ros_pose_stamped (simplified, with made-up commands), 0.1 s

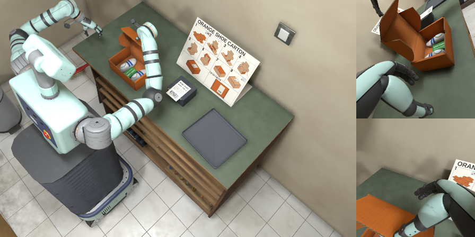R 593 73 288, -14 57 -81, 98 -1 -18, 77, tips 13 -5 105, 18 84 106, 4 84 105. L 467 353 161, 0 0 -100, -65 76 0, 52, tips 13 -7 104, 18 -72 105, 3 -72 105. Base. Camera -123 -795 1503, 36 30 -88, 70 -72 4
right_pose: {position: {x: 0.5930, y: 0.0725, z: 0.2876}, orientation: {x: -0.695, y: -0.649, z: -0.152, w: 0.270}}
right_gripper: {position: 0.0767}
right_thumb: {thumb_x: 0.0130, thumb_y: -0.0052, thumb_z: 0.1048}
right_index: {index_x: 0.0178, index_y: 0.0842, index_z: 0.1055}
right_middle: {middle_x: 0.0038, middle_y: 0.0840, middle_z: 0.1053}
left_pose: {position: {x: 0.4668, y: 0.3530, z: 0.1615}, orientation: {x: -0.346, y: 0.938, z: 0.001, w: 0.001}}
left_gripper: {position: 0.0523}
left_thumb: {thumb_x: 0.0128, thumb_y: -0.0068, thumb_z: 0.1044}
left_index: {index_x: 0.0178, index_y: -0.0716, index_z: 0.1051}
left_middle: {middle_x: 0.0030, middle_y: -0.0719, middle_z: 0.1052}
base: {forward: 0.0000, left: 0.0000, turn_left: 0.000}

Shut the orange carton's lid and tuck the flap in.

right_pose: {position: {x: 0.5936, y: 0.0730, z: 0.2749}, orientation: {x: -0.696, y: -0.648, z: -0.153, w: 0.269}}
right_gripper: {position: 0.0746}
right_thumb: {thumb_x: 0.0130, thumb_y: -0.0042, thumb_z: 0.1048}
right_index: {index_x: 0.0178, index_y: 0.0822, index_z: 0.1055}
right_middle: {middle_x: 0.0038, middle_y: 0.0810, middle_z: 0.1053}
left_pose: {position: {x: 0.4670, y: 0.3529, z: 0.1614}, orientation: {x: -0.346, y: 0.938, z: 0.001, w: 0.001}}
left_gripper: {position: 0.0522}
left_thumb: {thumb_x: 0.0129, thumb_y: -0.0069, thumb_z: 0.1044}
left_index: {index_x: 0.0178, index_y: -0.0717, index_z: 0.1051}
left_middle: {middle_x: 0.0030, middle_y: -0.0718, middle_z: 0.1051}
base: {forward: 0.0000, left: 0.0001, turn_left: 0.000}
